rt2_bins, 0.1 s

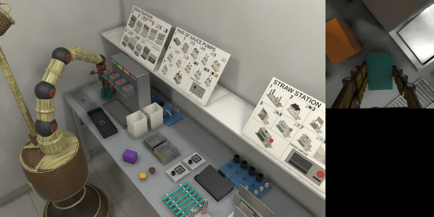R 585 302 60, 0 -1 -100, -63 -78 1, 53. Base. Camera -141 -1387 1398, 46 60 -65, 79 -62 -2

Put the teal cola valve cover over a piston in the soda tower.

0 127 127 143 129 128 133 163 128 128 128
